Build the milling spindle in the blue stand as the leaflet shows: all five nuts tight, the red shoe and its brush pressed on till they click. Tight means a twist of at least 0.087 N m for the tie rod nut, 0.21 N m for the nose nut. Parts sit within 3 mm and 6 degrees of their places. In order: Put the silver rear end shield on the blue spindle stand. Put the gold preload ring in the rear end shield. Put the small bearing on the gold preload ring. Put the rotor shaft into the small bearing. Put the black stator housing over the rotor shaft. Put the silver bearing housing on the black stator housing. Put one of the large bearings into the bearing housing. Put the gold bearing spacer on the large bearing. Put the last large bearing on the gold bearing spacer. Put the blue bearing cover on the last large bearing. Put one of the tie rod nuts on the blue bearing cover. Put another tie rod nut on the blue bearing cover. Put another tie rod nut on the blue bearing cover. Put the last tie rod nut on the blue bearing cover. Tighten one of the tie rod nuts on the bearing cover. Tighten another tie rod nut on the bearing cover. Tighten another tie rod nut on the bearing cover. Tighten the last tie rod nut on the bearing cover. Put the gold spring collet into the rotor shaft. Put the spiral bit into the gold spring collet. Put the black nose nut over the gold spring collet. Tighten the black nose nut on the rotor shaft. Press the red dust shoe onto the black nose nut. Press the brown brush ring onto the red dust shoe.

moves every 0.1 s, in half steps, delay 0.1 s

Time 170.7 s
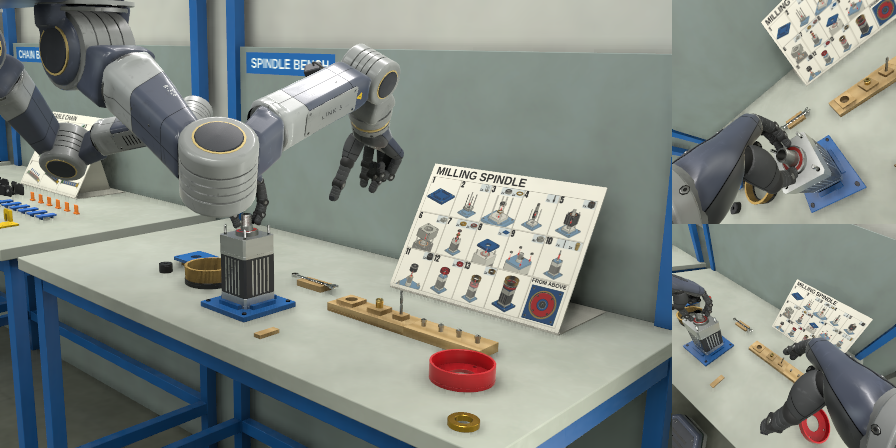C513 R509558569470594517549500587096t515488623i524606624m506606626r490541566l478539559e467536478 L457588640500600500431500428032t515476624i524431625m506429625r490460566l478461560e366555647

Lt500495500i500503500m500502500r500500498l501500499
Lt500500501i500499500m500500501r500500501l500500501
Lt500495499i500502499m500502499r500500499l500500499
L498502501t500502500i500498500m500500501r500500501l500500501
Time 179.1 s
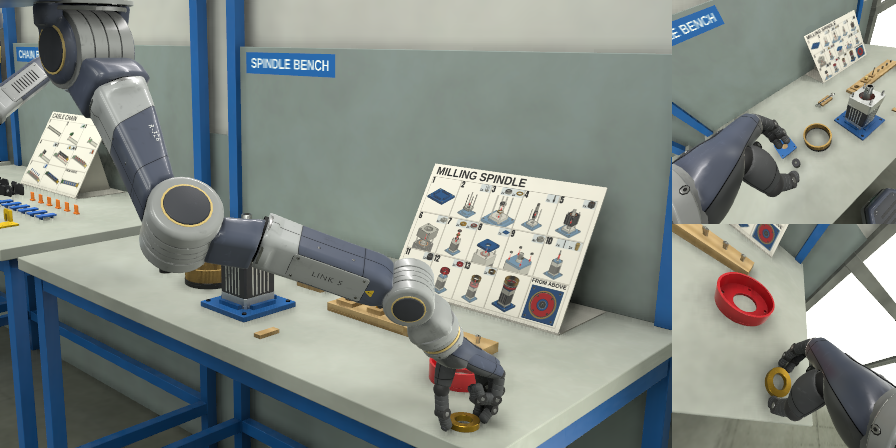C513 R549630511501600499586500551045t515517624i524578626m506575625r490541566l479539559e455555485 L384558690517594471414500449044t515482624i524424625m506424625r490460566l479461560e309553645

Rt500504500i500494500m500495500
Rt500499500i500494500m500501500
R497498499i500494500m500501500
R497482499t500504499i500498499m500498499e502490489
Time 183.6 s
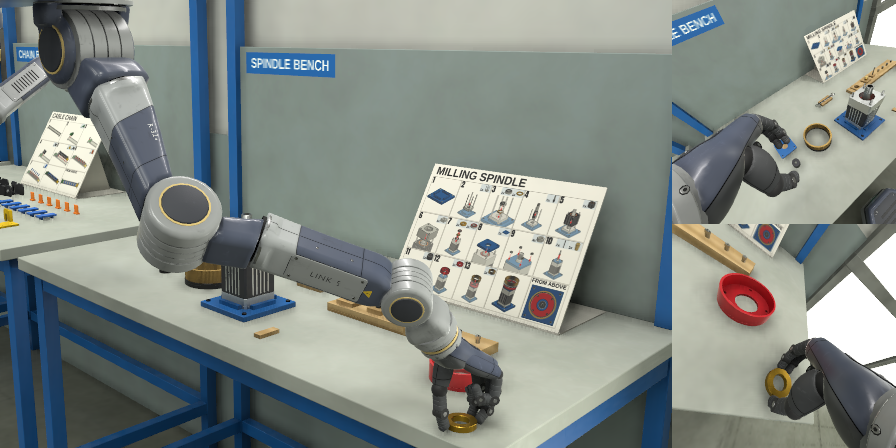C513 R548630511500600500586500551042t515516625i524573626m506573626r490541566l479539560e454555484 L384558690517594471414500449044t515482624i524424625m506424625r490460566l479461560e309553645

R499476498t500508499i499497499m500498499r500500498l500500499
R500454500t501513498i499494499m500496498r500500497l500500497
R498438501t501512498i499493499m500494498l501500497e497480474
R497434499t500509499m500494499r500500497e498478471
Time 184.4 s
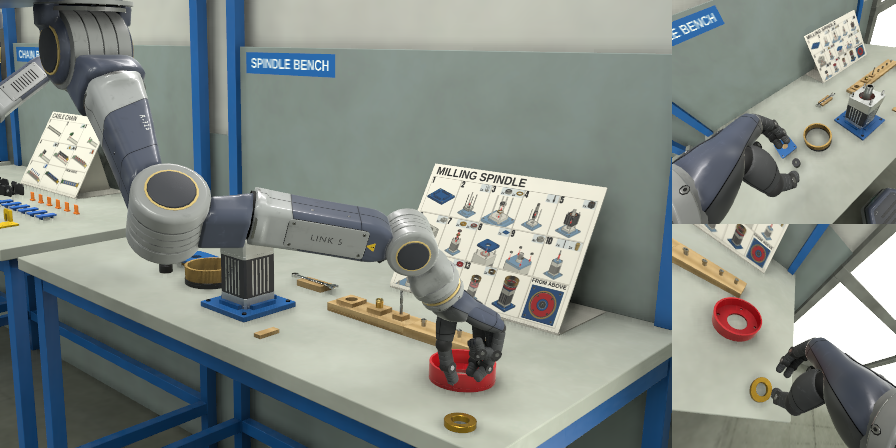C513 R548613511500600500586500551023t515528624i524566625m506565625r490540566l479539559e453550477 L384558690517594471414500449044t515482624i524424625m506424625r490460566l479461560e309552645

Rt500505500i500495500m500495500
Ri500494500m500495500
Rt500503500i500495500m500495500
Rt500504500i500494500m500495500
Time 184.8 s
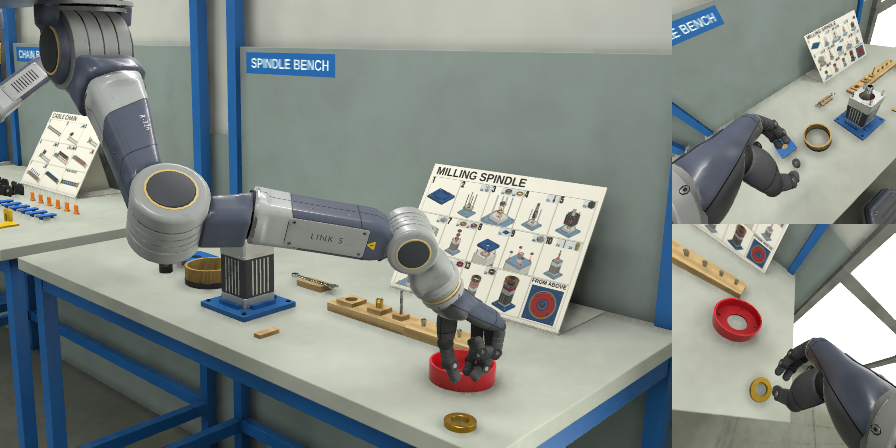C513 R548613511500600500586500551012t515533624i524559626m506559625r490540566l479539559e452550477 L384558690517594471414500449044t515482624i524424625m506424625r490460566l479461560e309552645

Rt500504500i500494500m500495500
Rt500504500i500494500m500495500
Rt500504500i500495500m500495500
R500500500500496500500t500492500i500512500m500511500
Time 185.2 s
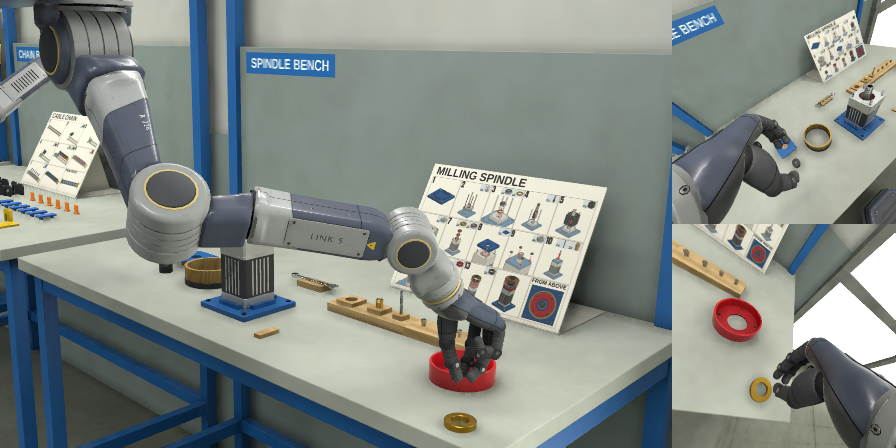C513 R548613511500600500586500551002t515537624i524553626m506554625r490540566l479539559e452550477 L384558690517594471414500449044t515482624i524424625m506424625r490460566l479461560e309552645

R500504500500490500500t500483500i501520500m500519500
R497506499500482500500t500475500i500526500m500524500
R495510498500476500500t500479500i499521500m500522500
R497518497500474500500i499514499
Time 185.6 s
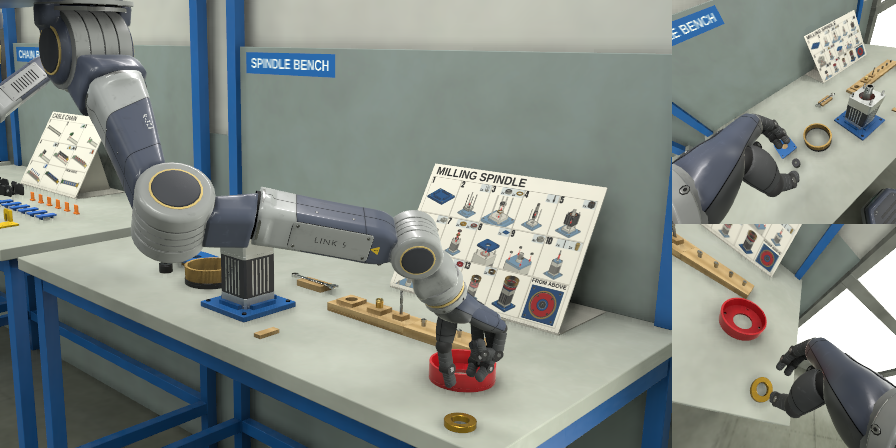C513 R548615511500600500579500561047t515515625i524578626m506577626r490540566l479539559e454550478 L384558690517594471414500449044t515482624i524424625m506424625r490460566l479461560e309552645

R497526499500474500500
R497532499500480500500
R496534500
R497526499
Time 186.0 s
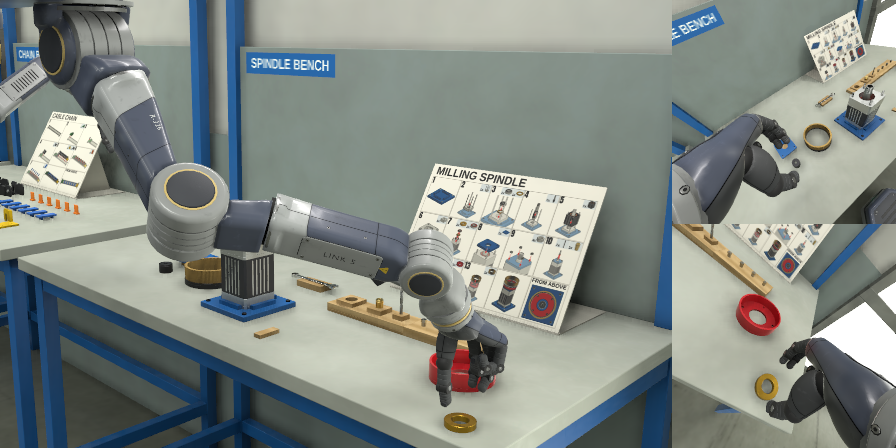C513 R548621511499600500570500572060t515509625i524585625m507585625r490540566l479539559e458551482 L384558690517594471414500449044t515482624i524424625m506424625r490460566l479461560e309552645

hold
hold
hold
R496516500499500498500
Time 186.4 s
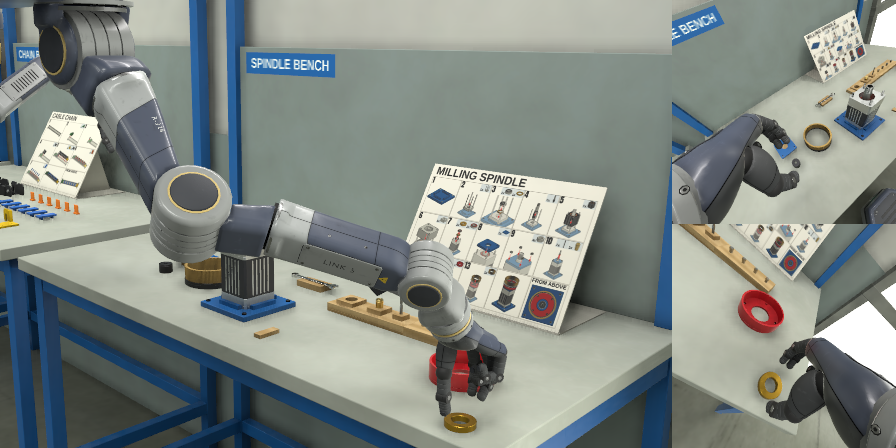C513 R548623511500600500570500572060t515509625i524585625m507585625r490540566l479539559e458551483 L384558690517594471414500449044t515482624i524424625m506424625r490460566l479461560e309552645

R496534500
R498534501
R500526500
hold
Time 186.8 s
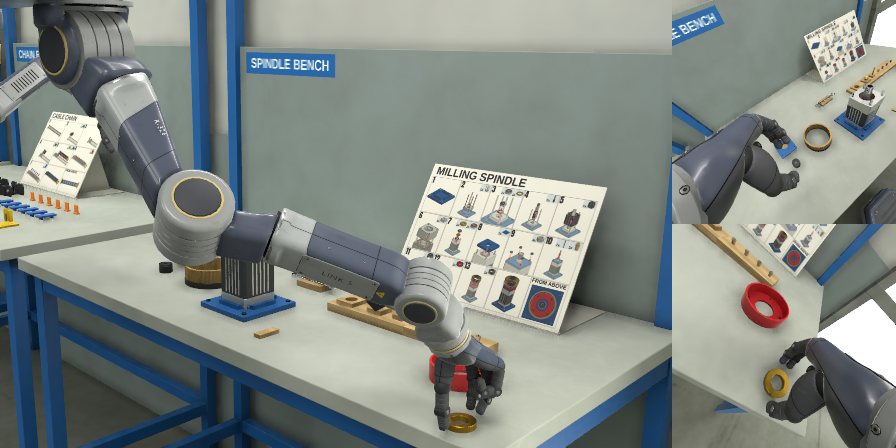C513 R547630511500600500570500572060t515509625i524585625m507585625r490540566l479539559e459553486 L384558690517594471414500449044t515482624i524424625m506424625r490460566l479461560e309552645

R497504499
hold
Rt500506500i500495500m500496500
Rm500495500
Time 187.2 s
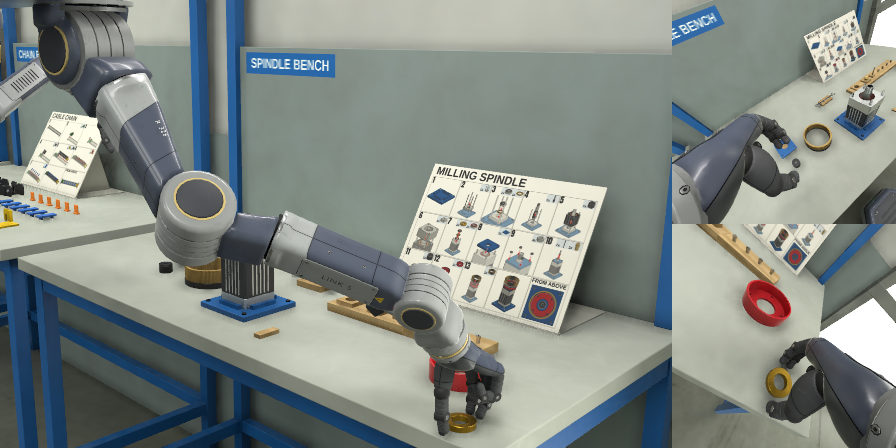C513 R547630511501600500570500572059t515510625i524584625m506584625r490540566l479539559e459554486 L384558690517594471414500449044t515482624i524424625m506424625r490460566l479461560e309552645

Rt500506500i500495500
Rt500505500i500495500m500495500
Ri500495500m500495500
Rt500504500i500495500m500495500
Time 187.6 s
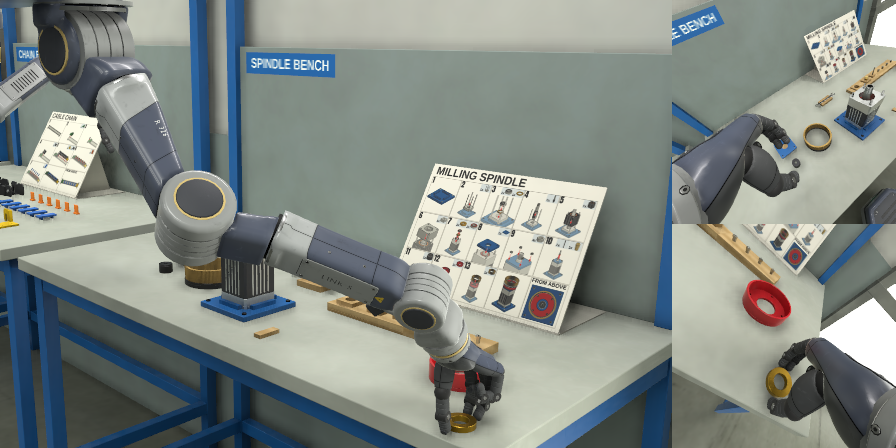C513 R547630511500600500570500572048t515515625i524577625m506578625r490540566l479539559e459554486 L384558690517594471414500449044t515482624i524424625m506424625r490460566l479461560e309552645

Rt500504500i500495500m500495500
Rt500504500i500496500m500495500
Rt500505500i500496500m500495500
Rt500501500i500501500m500499500
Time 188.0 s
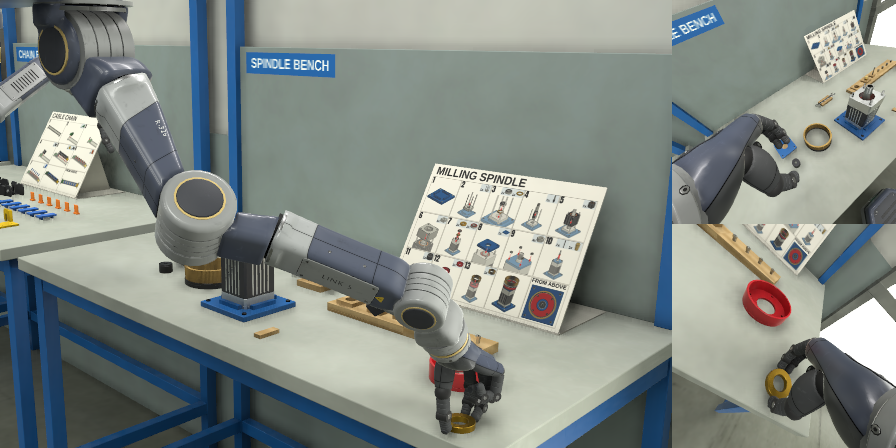C513 R547630511500600500570500572042t515516625i524573625m506573626r490540566l479539559e459553486 L384558690517594471414500449044t515482624i524424625m506424625r490460566l479461560e309552645

Rt500506499i500499500m500499499r500500499
Rt500510498i499497499m500497498r500500497l501501498
Rt500513498i499494499m500495498
Rm500494499r500500497l501501497
R499498498m500493499r500500497
R499488498l500500498e501492491
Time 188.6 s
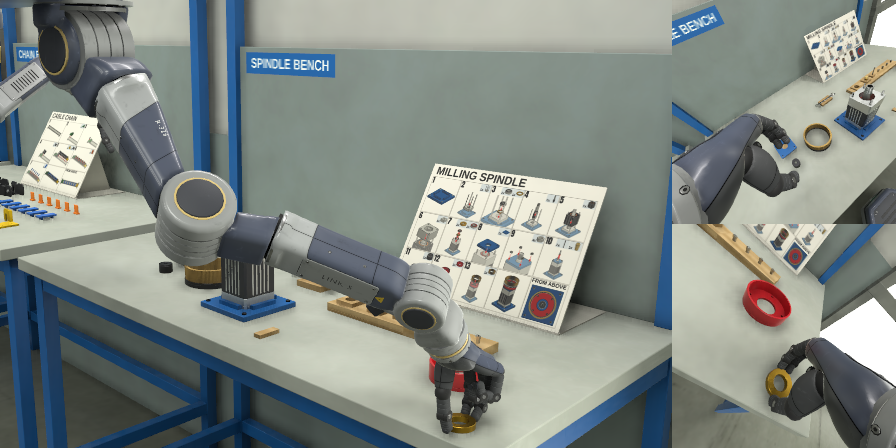C513 R547630511500600500570500572040t515518624i523572625m506573625r490540563l479540557e459554486 L384558690517594471414500449044t515482624i524424625m506424625r490460566l479461560e309552645

R499472498m500494498r500500497l500500498
R497462499t500508499i500496500m500496499l500500498
R497460499r500500497l500501498
R497472499t501510499i500496499m500495499l500501498
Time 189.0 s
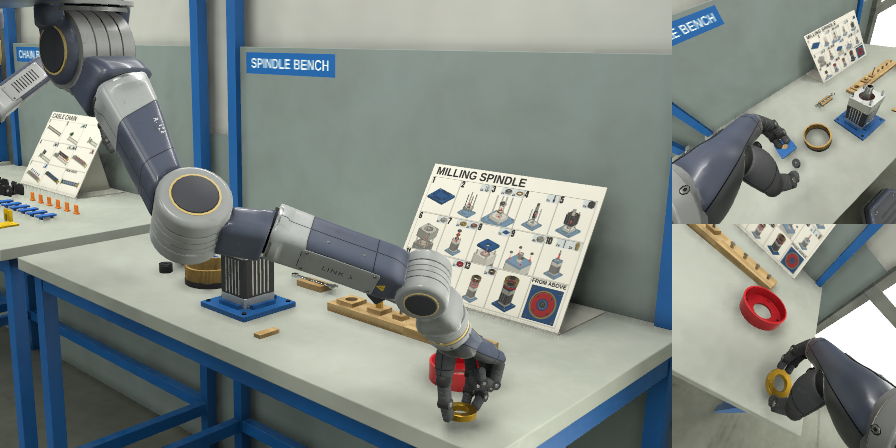C513 R547625511500600500570500572040t515517624i524572626m507573625r491540560l479540554e458552484 L384558690517594471414500449044t515482624i524424625m506424625r490460566l479461560e309552645

Rt501511499i499495499r499501497l500501498
R498498501t501512498m499494498l500501498
hold
R497496499r500501499l500501499
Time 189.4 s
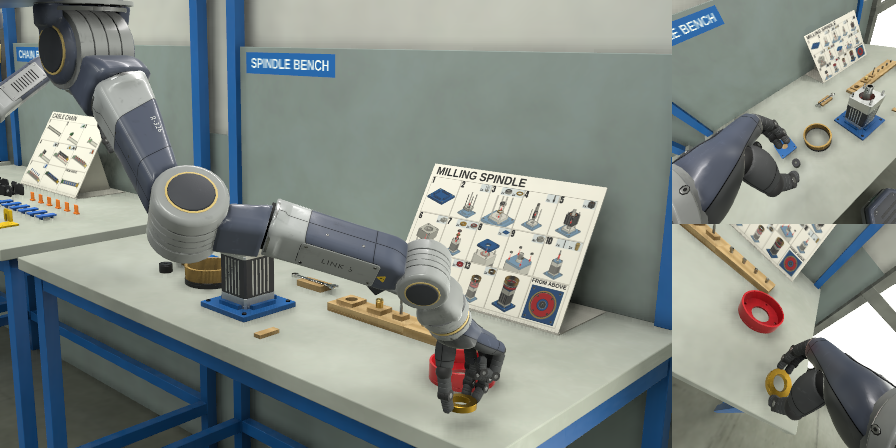C513 R547622511500600500570500572040t515518624i523572625m506573625r490541557l478541552e457551482 L384558690517594471414500449044t515482624i524424625m506424625r490460566l479461560e309552645

R497478499i500494499
R496452501
R484434519r500502499e485484471
R466432545e475488469
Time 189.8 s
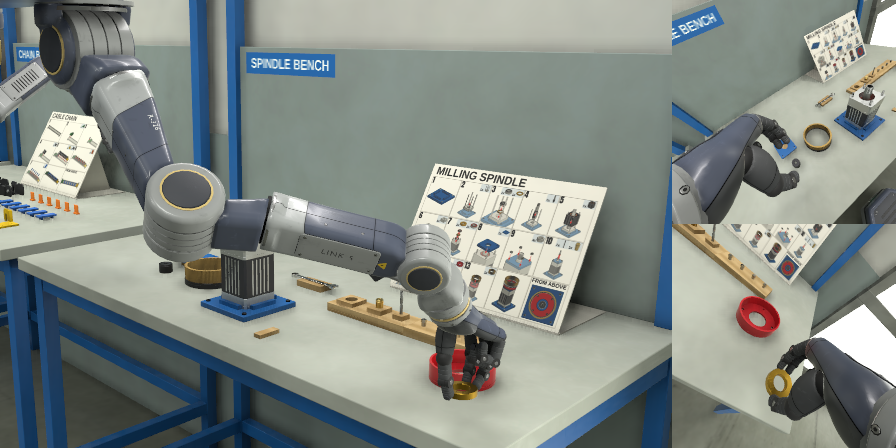C513 R546614513500600500570500572040t515518624i524572625m506573625r490542556l478542551e455549478 L384558690517594471414500449044t515482624i524424625m506424625r490460566l479461560e309552645

R451444568e471498474
R440462580e472508487
R436474586e476512494
R439476587e483512500
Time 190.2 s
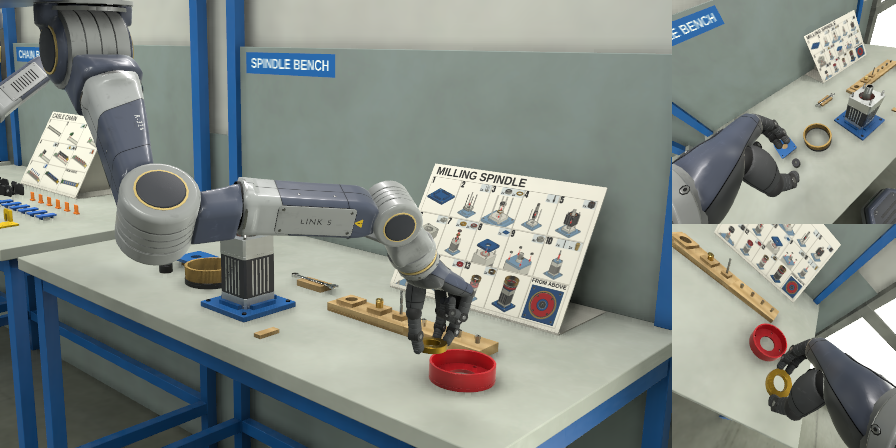C513 R534605529501600499570500572040t515518624i524572625m506573625r490543556l478542551e449550475 L384558690517594471414500449044t515482624i524424625m506424625r490460566l479461560e309552645

R439476587e489514506
R436474586e493514511
R436476586e499516515
R437476588e506516521
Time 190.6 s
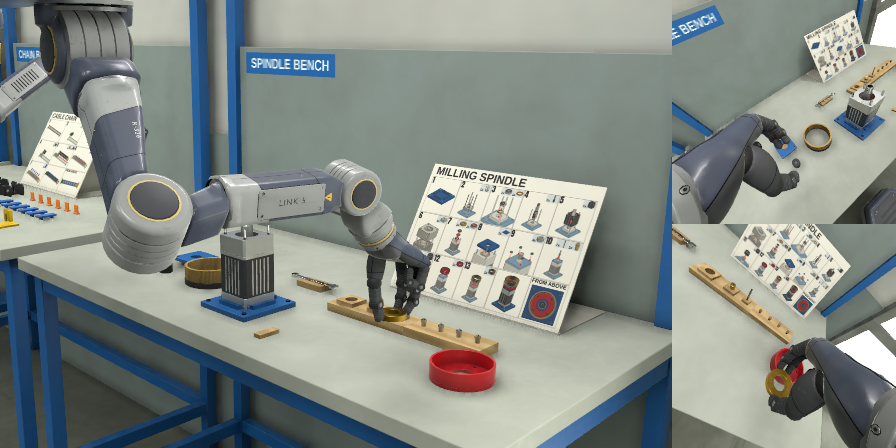C513 R521600549501600500570500572040t516518624i524572625m506573625r490543556l478542551e447554476 L384558690517594471414500449044t515482624i524424625m506424625r490460566l479461560e309552645

R437476588
R438476585
R438476585
R436476586
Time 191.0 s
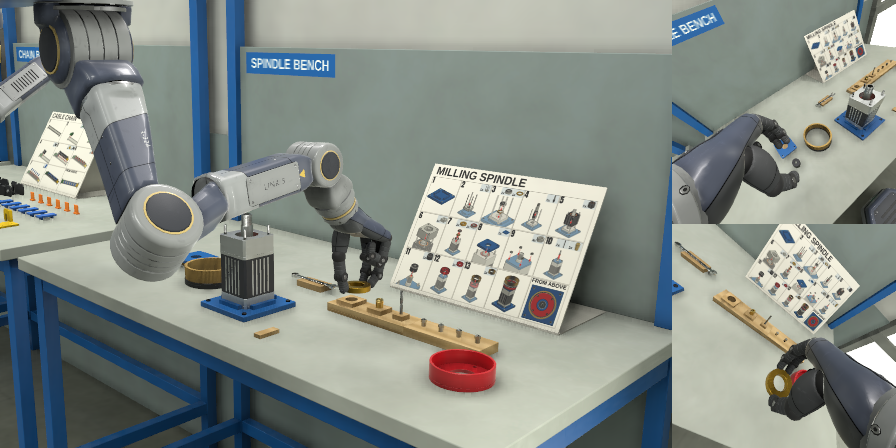C513 R508595568500600500570500572040t516518624i524572625m506573625r490543556l478542551e449558484 L384558690517594471414500449044t515482624i524424625m506424625r490460566l479461560e309552645

R438476585e533512548
R438476585
R438476585
R436476586
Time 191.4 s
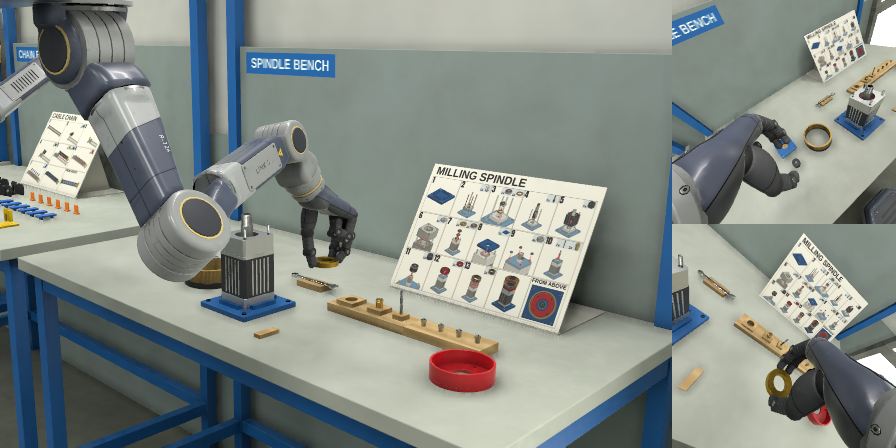C513 R494590587500600500570500572040t516518624i524572625m506573625r490543556l478542551e456561495 L384558690517594471414500449044t515482624i524424625m506424625r490460566l479461560e309552645

R436474586t499511499m501494499e543500574
R438476585e545492579
R440476584e541490587
R438476585502498499500e535488594
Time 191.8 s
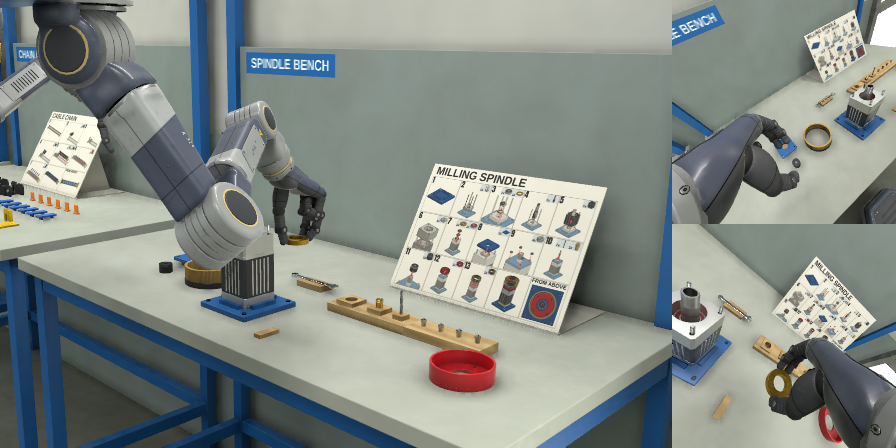C513 R481585606500600499570500572040t514517625i524571625m507573626r490543556l478542551e465560513 L384558690517594471414500449044t515482624i524424625m506424625r490460566l479461560e309552645

R436476586e531482600
R437476583t502512498i499495499e524476604
R437474583e514472606
R437474583e505470605
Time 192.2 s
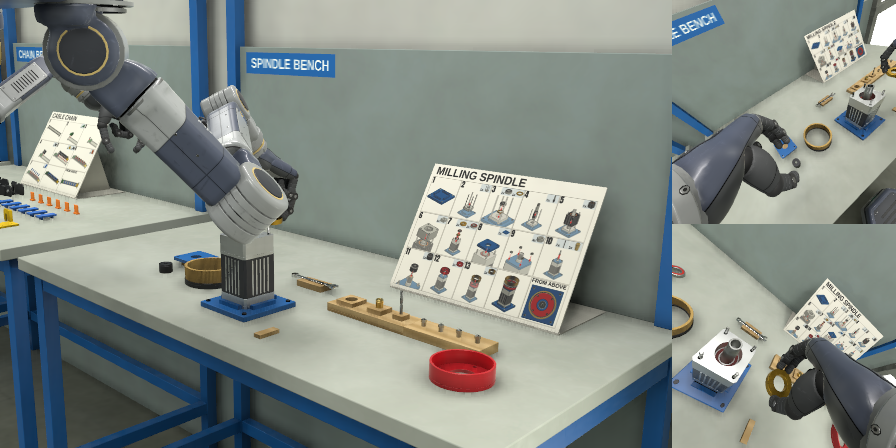C513 R469580623501600500569500572040t515518625i524572625m507573626r490543556l478542551e470557529 L384558690517594471414500449044t515482624i524424625m506424625r490460566l479461560e309552645

R443478575e496470593
R451484563
R468500540
R485520516
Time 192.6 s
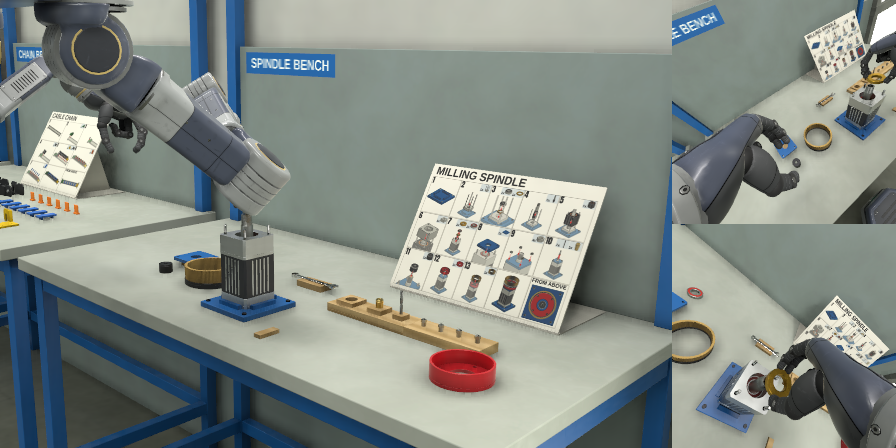C513 R457577640501600500569500572040t515518625i524572625m507573626r490543556l478542551e469551552 L383558691517594471414500449044t515482624i524424625m506424625r490460566l479461560e309552645

R496522501
R501510497
hold
hold
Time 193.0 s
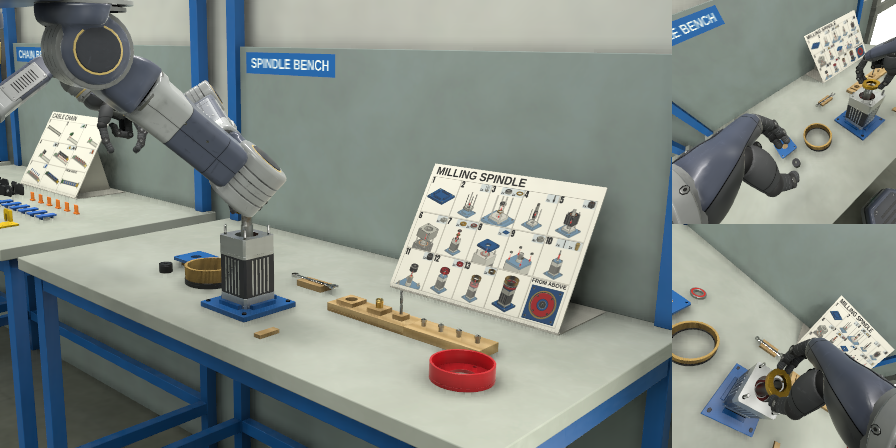C513 R457580641501600500569499572040t515518625i524572625m507573626r490543556l478542551e468552551 L384558690517594471414500449044t515482624i524424625m506424625r490460566l479461560e309552645

hold
hold
R500498496
R502498493
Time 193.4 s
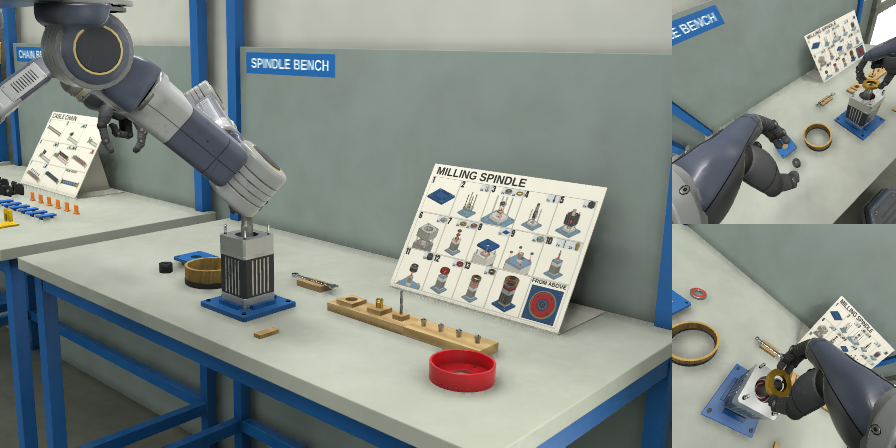C513 R457580641501600500569499572040t515518625i524572625m507573626r490543556l478542551e468552551 L383558691517594471414500449044t515482624i524424625m506424625r490460566l479461560e309552645

hold
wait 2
R501498497
R503498497
R503498497
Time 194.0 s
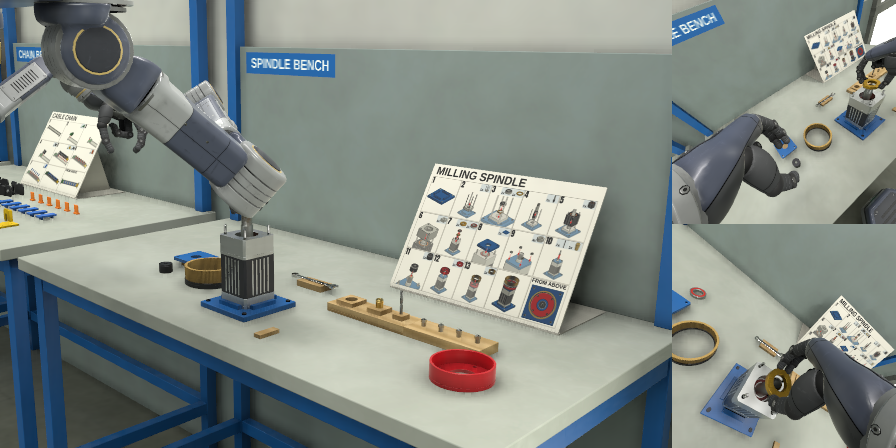C513 R457580640501600500569499572040t515518625i524572625m507573626r490543556l478542551e468552551 L383558691517594471414500449044t515482624i524424625m506424625r490460566l479461560e309552645

hold
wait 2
R501500497
R501504497
R500508496
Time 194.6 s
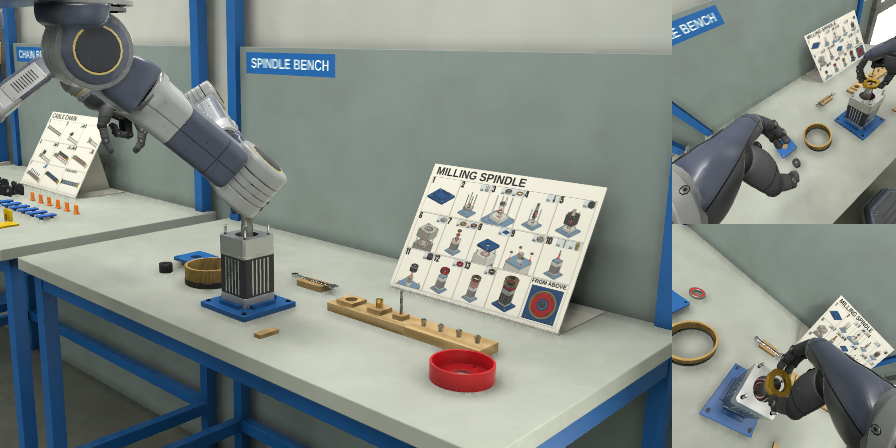C513 R458580641501600500569499572040t515518625i524572625m507573626r490543556l478542551e468552551 L383558690517594471414500449044t515482624i524424625m506424625r490460566l479461560e309552645

R499510496
R499510496
hold
hold
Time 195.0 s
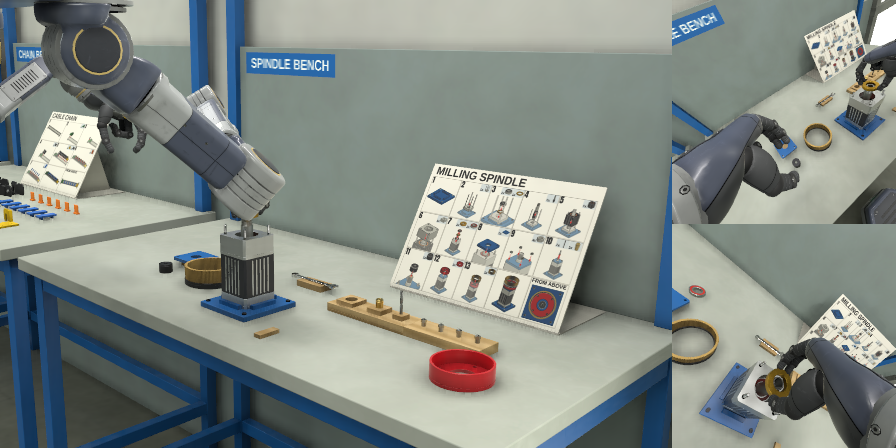C513 R457583640501600500569500572040t515518625i524572625m507573626r490543556l478542551e467553550 L383558690517594471414500449044t515482624i524424625m506424625r490460566l479461560e309552645

R501498497
hold
R501500497
R499512496
R499526496
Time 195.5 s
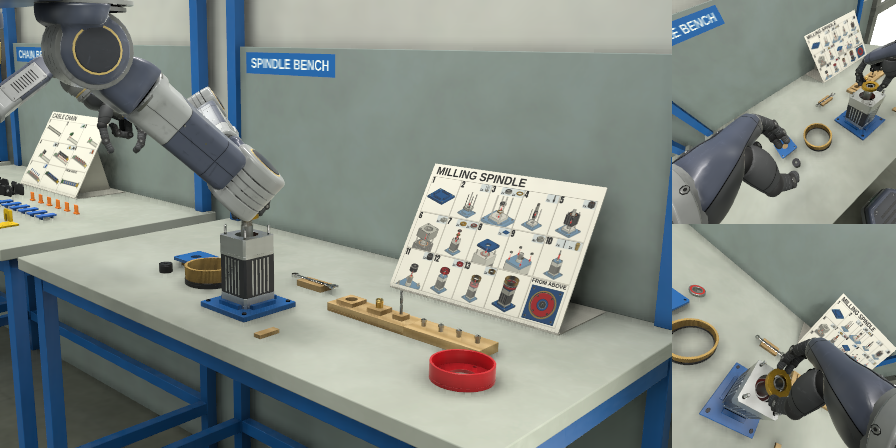C513 R457584641501600500569499572040t515518625i524572625m507573626r490543556l478542551e467554550 L383558691517594471414500449044t515482624i524424625m506424625r490460566l479461560e309552645

R499532496e498506494
R499530496
R499524496
R499518498t501509499i499496499m499495498
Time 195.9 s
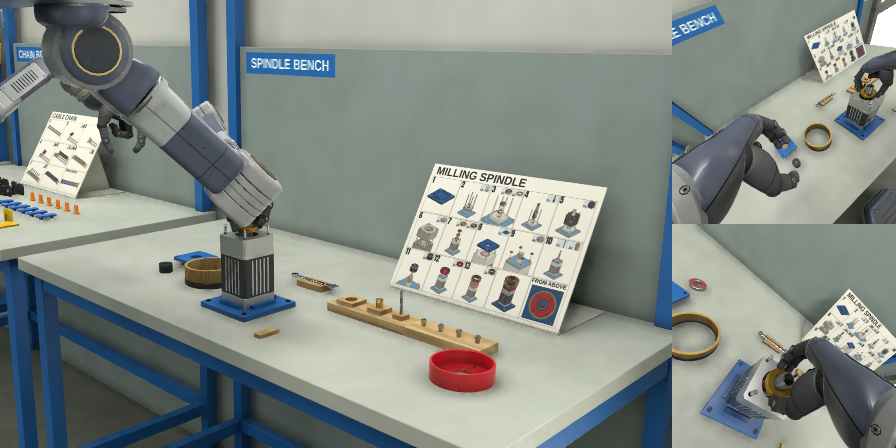C513 R457590640501600500569499572040t515518625i524572625m507573626r490543556l478542551e466555548 L383558690517594471414500449044t515482624i524424625m506424625r490460566l479461560e309552645

Rt500503500i500499500m500498500
Rt500499500i500501500m500501500
Rt500498500i500502500m501502500
Rt500497500i500503500m500504500
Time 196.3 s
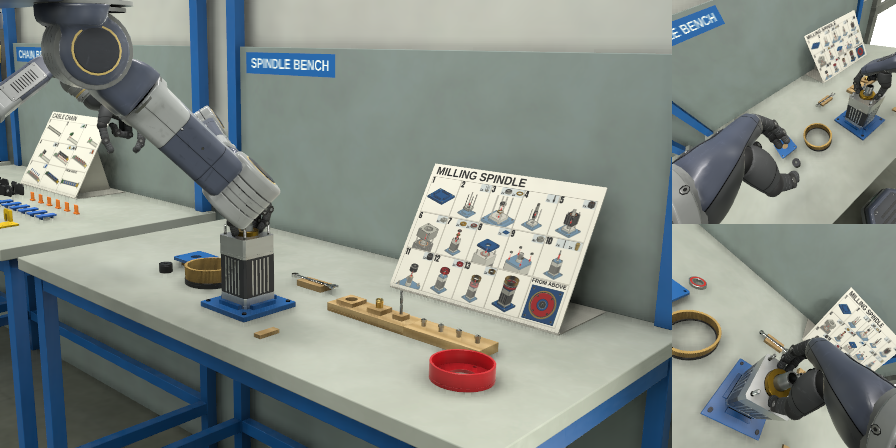C513 R457592641501600500569499572042t515517625i524573626m507574626r490543556l478542551e466556548 L383558690517594471414500449044t515482624i524424625m506424625r490460566l479461560e309552645

Rt500495500i500504500m500505500
Ri500506500m500505500r500498504l501498502
R500502496500500500500i500504500m500504500r500499503l500499503
Rr500498507l501498506
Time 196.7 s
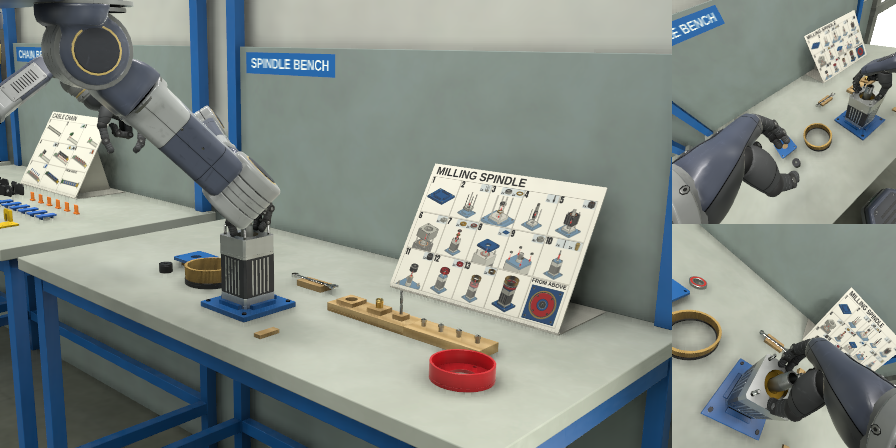C513 R457592641501600500569499572051t515513625i524579626m507579625r490542558l478541553e466556548 L383558690517594471414500449044t515482624i524424625m506424625r490460566l479461560e309552645

Rm499502500r500499504l500499504
hold
Rt499498500r500500502l500500502
hold
Rr500500502
Rm500500499r500500502l500500502
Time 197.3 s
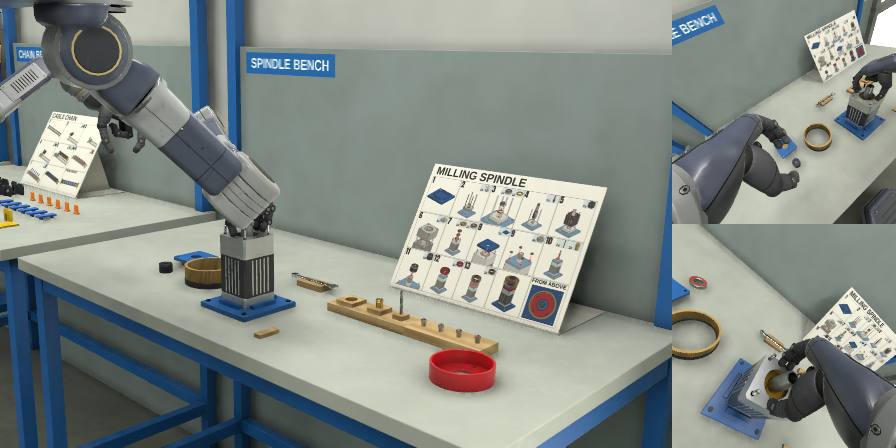C513 R457592641500600500569500572052t515513625i524579626m506580625r490541564l478540558e466556548 L383558690517594471414500449044t515482624i524424625m506424625r490460566l479461560e309552645

R499496496
R499474496t499499499m500499500r500499501
R504450494t500503500i500499500
R519438476501498502500t500508499i499497499m500497500r500500499l501500499
R533442451504496505500t500503500i500499500m500499500r500500501l501500500e525492459
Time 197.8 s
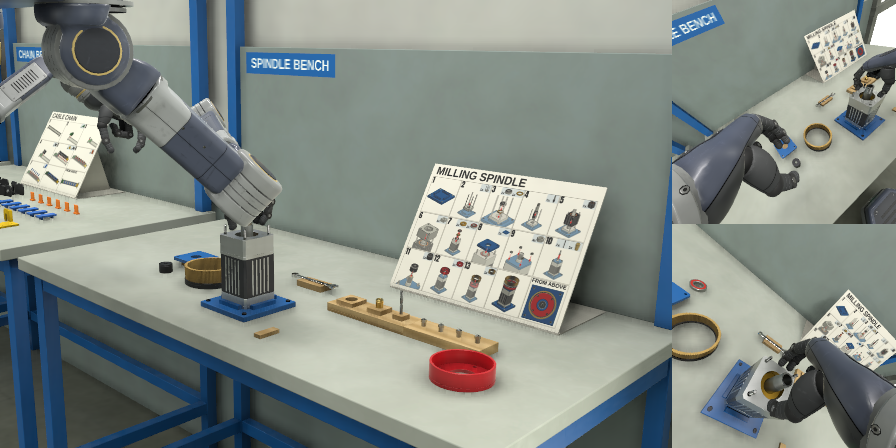C513 R457587640501600500569500572053t515512624i524579626m506580625r490540566l478540560e467555549 L383558691517594471414500449044t515482624i524424625m506424625r490460566l479461560e309552645

R549454431505494509500i500501500r500500501e523504425
R559466418506492511500t500498500e512512408
R561472413506492511500e502516403
R561474413506492511500e495514406
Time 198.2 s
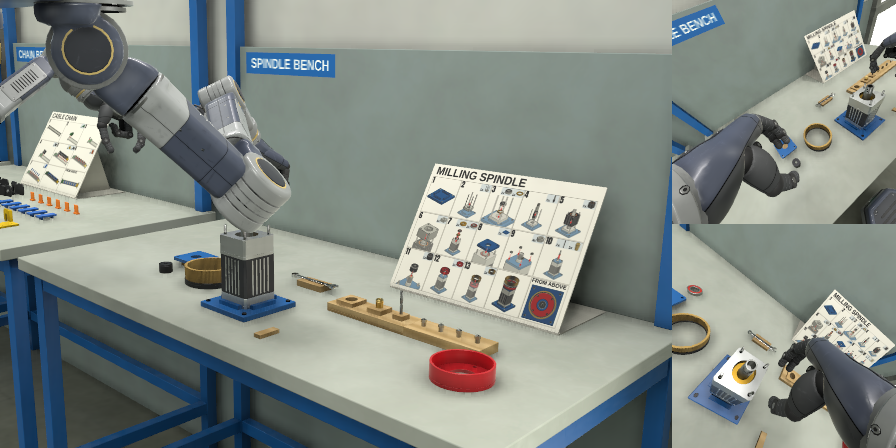C513 R467576627495600504566501575048t515515624i524579625m506579625r490540566l479540560e471555534 L383558690517594471414500449044t515482624i524424625m506424625r490460566l479461560e309552645

R560474416505492509500e490510412
R560474416505492509500e487506419
R560474416506492511500e485502426
R560474416506492511500e486498433
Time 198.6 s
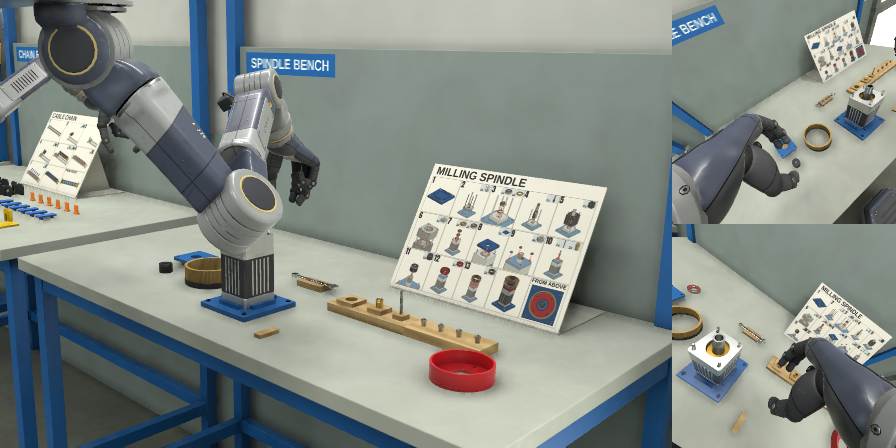C513 R480571609488599508561501579049t515515624i524579625m506579625r490540566l479540560e468558515 L383558690517594471414500449044t515482624i524424625m506424625r490460566l479461560e309552645

R562474415505492509500e486494441
R561474413505492509500e489492448
R560474416506490511500e492488456
R559474418506492511500e499484462
